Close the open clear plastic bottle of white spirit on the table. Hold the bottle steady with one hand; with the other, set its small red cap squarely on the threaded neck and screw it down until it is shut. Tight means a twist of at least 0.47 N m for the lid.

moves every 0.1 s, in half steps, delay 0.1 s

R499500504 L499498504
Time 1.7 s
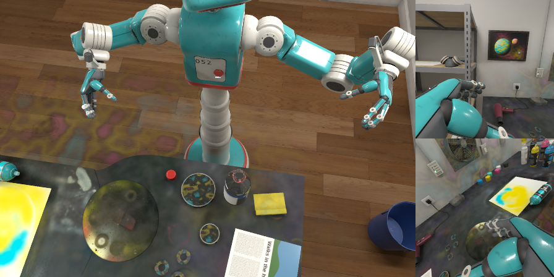C566 R430660339552542425416540464063t510492581i514569582m503570583r492570580l481569568e405676402 L566637324420546462473529592063t510508581i514431582m503430583r492430580l481431568e582675373

hold
Rr500493501l500499501
Ri501500500m501500500r500472496l501484505 L500500502
Ri502500500r501460481l504464497
Rm501500500r502466465l505459479
Rm501500500r502483468l503474470
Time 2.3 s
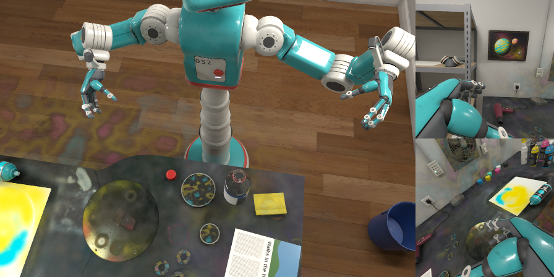C566 R430660339552542425416540464063t510492581i515569582m503570583r492543576l483551572e405676402 L566637324420546462473529592063t510508581i514431582m503430583r492430580l481431568e582675373

Rr501497481l501492475
Rr500500494l500500490
hold
Rl500500498 Lt500501500i500498500
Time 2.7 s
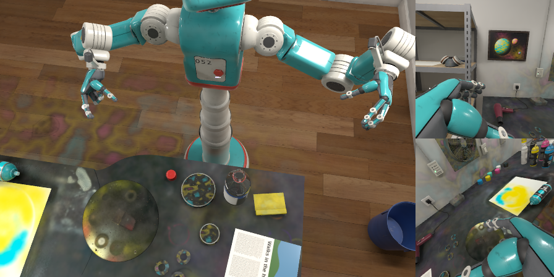C566 R430660339552542425416540464063t510492581i516569582m504570583r493526544l486525542e405676402 L566637324420546462473529592063t510508581i514431582m503430583r492430580l481431568e582675373

Rl500501498 Lt500505498i500493497m500496498r500498499
Lt500511494i500488493m500490494r500493496l500496498
Lt499514491i500482488m500487492r500487492l499492494
Lt500512490i500488491m500488492r500486491l498488489
Li500491492m500490493r500491494l498488489
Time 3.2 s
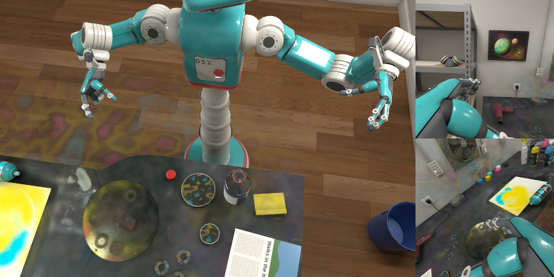C566 R430660339552542425416540464063t510492581i516569582m504570583r493526544l486526540e405676402 L566637324420546462473529592063t509520575i514418575m503420576r492421575l481427564e582675373

Li500495495r500494495
Li500496496
Ll500498497
Li500498497
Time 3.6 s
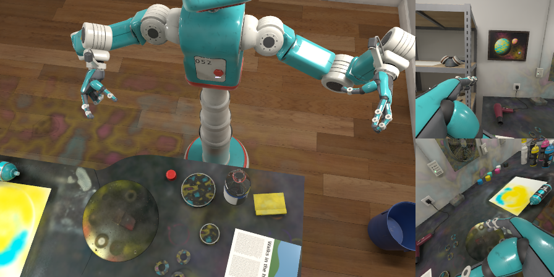C566 R430660339552542425416540464063t510492581i516569582m504570583r493526544l486526540e405676402 L566637324420546462473529592063t510524570i514413572m503412571r492412569l480418556e582675373

R498502500t500507501i500495501m500495500 L498502502i500498497
R494518488502500502500i500493501 L492520490497506503500
R491538475505498505500t500506500m500495500 L485542476496514507500
R491560465508496508500t500501500i500499500m500499500 L475564464495518511500
R492574461510496510500t500512501i499495501m500493500r500500499l500500499 L468582458495518513500
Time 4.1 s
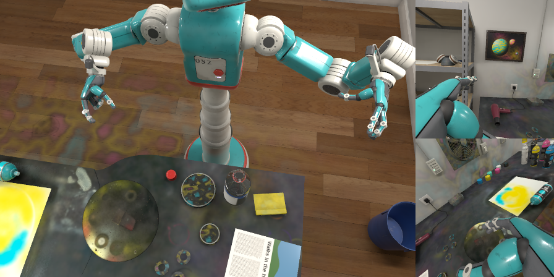C566 R429664336551544426415539464055t510499582i516563583m504565583r493526544l486526540e406677402 L565641321417543465477530593063t510524570i514413572m503412571r492412568l480418556e579679371

R496584462511494515500t500501500i500499500m500497500 L466590462493516515500
R503586468513492517500t500513500i500495500m500494500 L464592469492512519500
R509588477514490520500t500495499i500501499m500501500 L464592478493508521500
R514588483514488522500r500500501l501500500 L463594483495504521500
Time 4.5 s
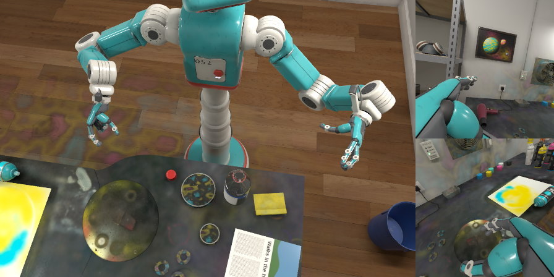C566 R428682328549555433413534464045t510505583i516560583m504560583r493526543l486526539e408682401 L557660312409531474484532593063t510524569i514412571m503412571r492412568l480418555e569695369

R520588486512486521500 L461594489495500521500
R527586490512484521500 L461594493495496521500
R531584497511482523500 L459596499500492520500
R534580502511480525500 L457596507501488521500e433538544
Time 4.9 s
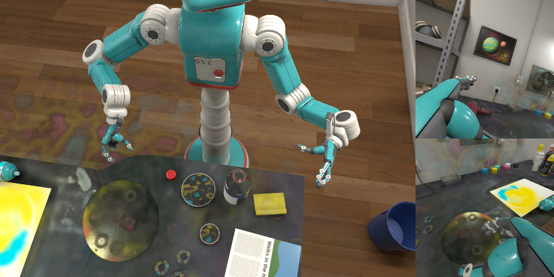C566 R432702324546569444413523457051t510500582i515561583m504562583r493526544l486526539e411689399 L549680309405514473479533592063t510524569i514412571m503412571r492412568l480417555e555707374

R538574506511478523500 L456594513504482519500e446530558
R541570509509476523500 L457592519506480518500e458522567
R542564512507476522500 L457590525509478516500e462514567
R544560514507476522500 L457590529511474515500e463508565
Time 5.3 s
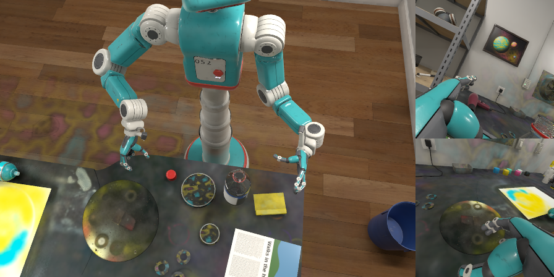C566 R440720325541581457418512445051t510500582i515561583m504562583r493526544l486526539e416695398 L540701311408501462464526589063t510524569i514411571m503412571r492412568l480417555e542714387

R546556516506474520500 L456588533516472512500e461502563
R547550517504474519500 L457582537518474510500e461498557
R542540515504478517500 L462566534517478508500e465494545
R532528513503482513500 L471548528513482505500e472494533
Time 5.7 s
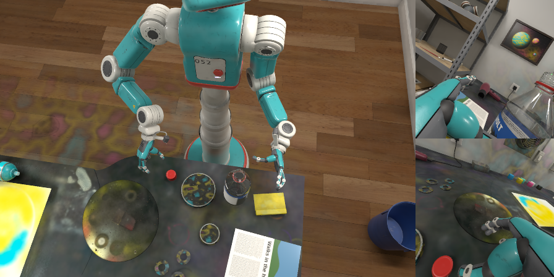C566 R449732329535588468429503430051t510500582i515561583m504562583r493526544l486526539e421700397 L530720317417498444444512582063t510524569i514411570m503412571r492412568l480417555e534715401

R517514508 L486524517508490502500
R505504503
R502500502500500500500
hold
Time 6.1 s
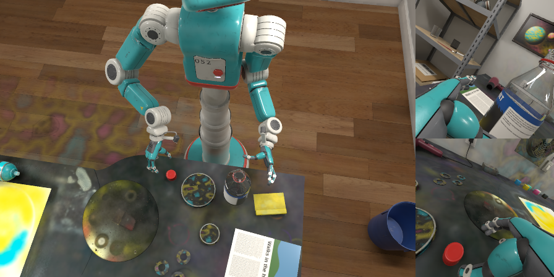C566 R453737330532591472434500425051t510500582i515561583m504562583r493526544l486526539e423702397 L526726321422500437437505578063t510524569i514411570m503412571r492412568l480417555e530714405

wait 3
R501498504
L503498503
R502498502
L502500502
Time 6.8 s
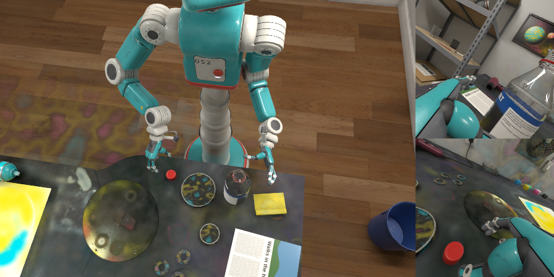C566 R453737331532591472434500425051t510500582i515561583m504562583r493526544l486526539e423702397 L527726321422500437437506578063t510524569i514411570m503412571r492412568l480417555e530714405

hold
hold
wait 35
R505512497 L489506493
R510528494 L477512483e496504481
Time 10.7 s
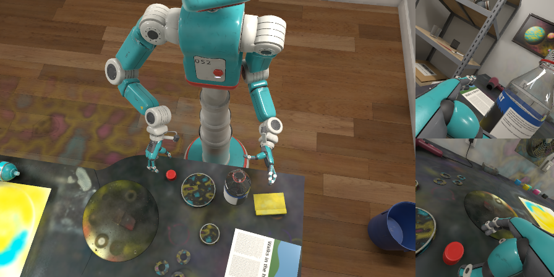C566 R454737331532591472434500425051t510500582i515561583m504562583r493526544l486526539e423702397 L526726320422500437437506578063t510524569i514411570m503412571r492412568l480417555e530714405

R513542489 L465518472e498504471
R515548487 L460520468e493504466
R515542489 L463514471e491504467
R512534492 L468510476e492502472
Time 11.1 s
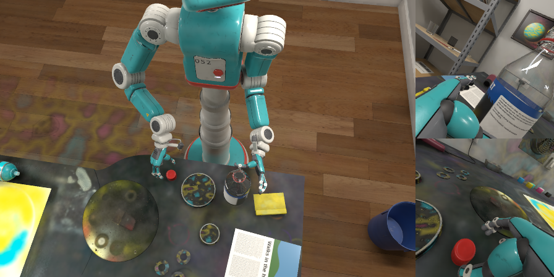C566 R456746328532591472434500425051t510500582i515561583m504562583r493526544l486526539e428705396 L519730314422500437438506578063t510524569i514411570m503412571r492412568l480417555e528715400

R510524494 L477506483e493502478
R509518496 L482502488e496500483
R507514497 L487500493e499500487
R504510499 L493500494e498500489
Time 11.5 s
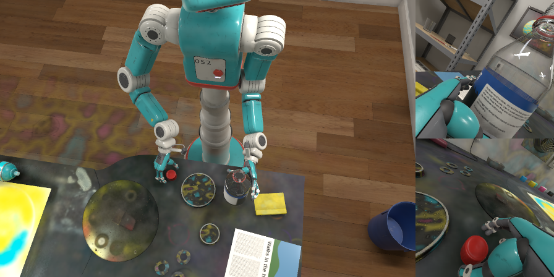C566 R458752326532591472434500425051t510500582i515561583m504562583r493526544l486526539e431708394 L513731310422500437438506578063t510524569i514411570m503412571r492412568l480417555e527715395

Le500500492
hold
R502498502
hold
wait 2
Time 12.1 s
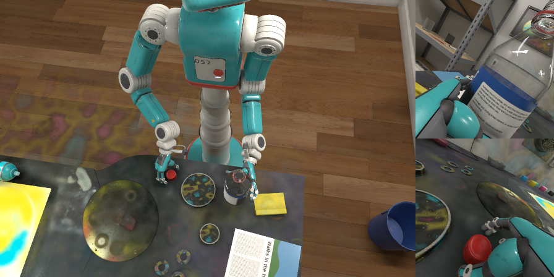C566 R458753326532591472434500425051t510500582i515561583m504562583r493526544l486526539e432708394 L513732309422500437438506578063t510524569i514411570m503412571r492412568l480417555e527715394

Lt500497504i500512508m500505504r500505504l501504505
Lt500496504i500522512
Lt500496504m500505504r500505504l501504505
Li500508504m500506504r500505504l501505504
Lt500502498m500506503r500505503l501504504
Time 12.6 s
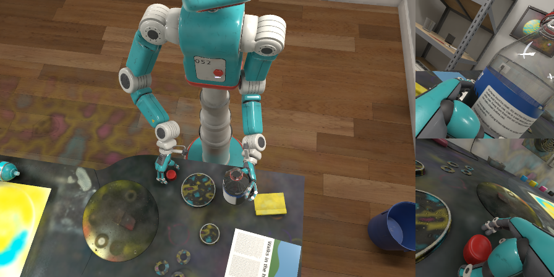C566 R458753326532591472434500425051t510500582i515561583m504562583r493526544l486526539e432708394 L513731309422500437437506578063t510522572i514428581m503417575r492417572l481421560e527715394

Lm500506504r500505503l500504504
Lm500505503r500505503l500505504
Lm500504503r500504503l500504503
Lm500505503r500505503l500507504
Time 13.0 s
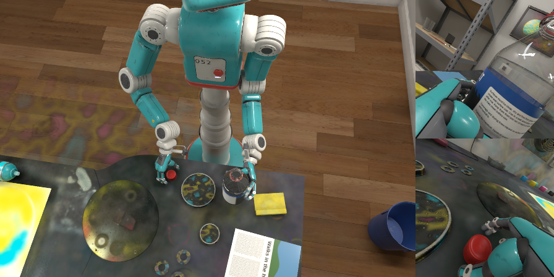C566 R458753326532591472434500425051t510500582i515561583m504562583r493526544l486526539e432708394 L513732309422500437438505578063t510524571i514428581m503423579r492423576l481427564e527715394

Lm500505503r500505503l500505503
Lm500506502r500506502l500503502
Lm500506501r500505501
Lm500505500r500505501l500501501
